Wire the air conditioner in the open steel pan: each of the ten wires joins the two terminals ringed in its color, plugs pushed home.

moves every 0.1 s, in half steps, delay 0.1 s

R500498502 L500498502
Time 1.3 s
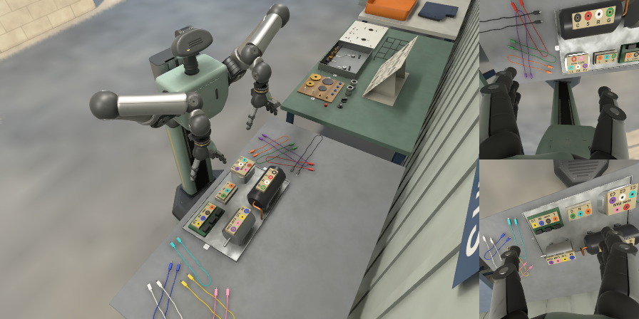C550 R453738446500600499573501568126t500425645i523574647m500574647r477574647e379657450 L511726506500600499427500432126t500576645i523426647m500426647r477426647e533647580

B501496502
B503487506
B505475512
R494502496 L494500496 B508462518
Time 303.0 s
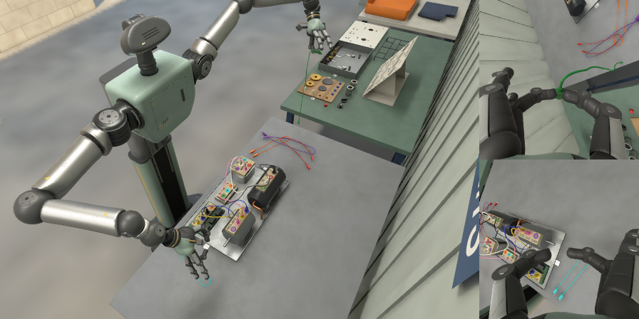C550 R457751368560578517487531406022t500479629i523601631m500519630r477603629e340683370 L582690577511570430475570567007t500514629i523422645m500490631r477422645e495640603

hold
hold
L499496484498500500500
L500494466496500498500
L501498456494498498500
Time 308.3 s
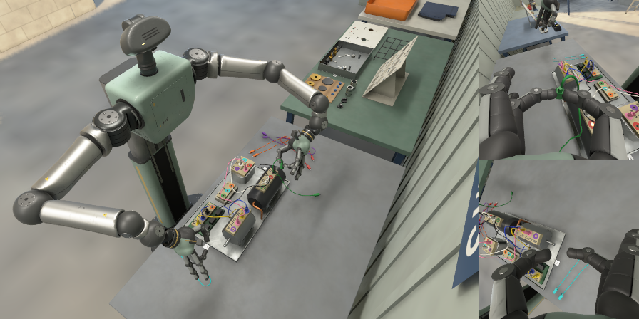C550 R457751368561578518487531406022t500479629i523601631m500519630r477603629e340683370 L526742448430543443445517581007t500514629i523423646m500490631r477423646e528696548

L444570505516514499500t500494497m500510494
L450568505514510497500i500500499
L454556505512508495500
L462544506510508495500
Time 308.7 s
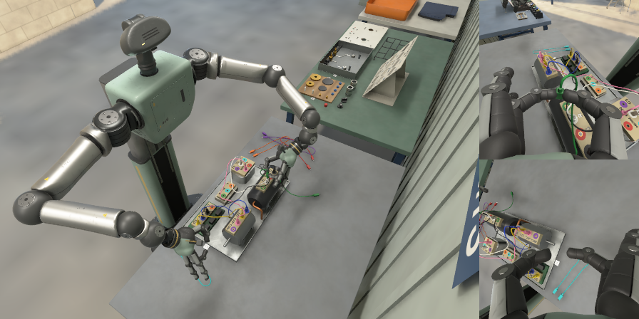C550 R457751367561578518487531406022t500479629i523601631m500519630r477603629e340683370 L514758448426550456453508588007t500514629i523423645m500490631r477422645e528700543

L472540506508506498500
L482542505506504498500
L492536504
L498530504
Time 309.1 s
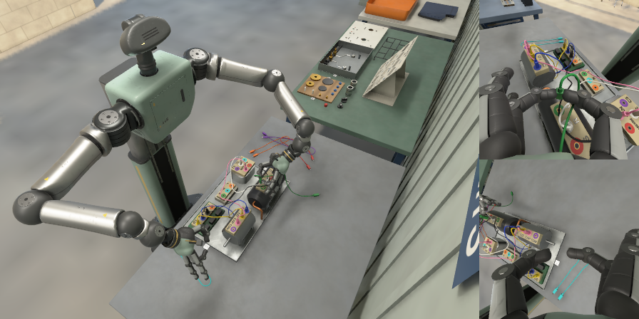C550 R457751368561578518487531406022t500479629i523601631m500519630r477603629e340682370 L509766449425553461456504590007t500514629i523422645m500490631r477422645e527702540

L500518504
hold
hold
hold
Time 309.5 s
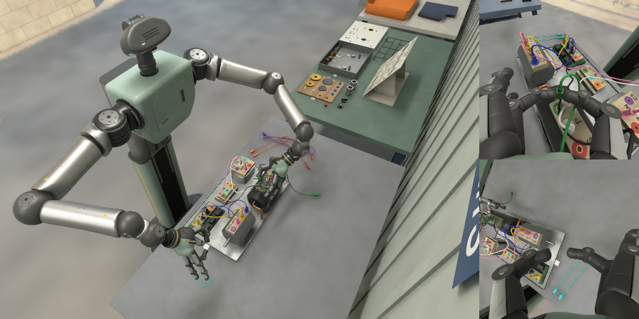C550 R457751368561578518487531406022t500479629i523601631m500519630r477603629e340682370 L509770449425554461457504590007t500514629i523422645m500490631r477422645e526704539

hold
hold
L500498504
hold
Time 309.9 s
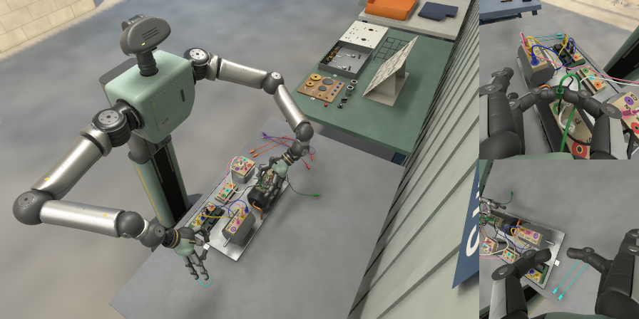C550 R457751368561578518487531406022t500479629i523601631m500519630r477603629e340682370 L509770449425554461457504590007t500514629i523422645m500490631r477422645e526703539

L500498504
hold
hold
hold
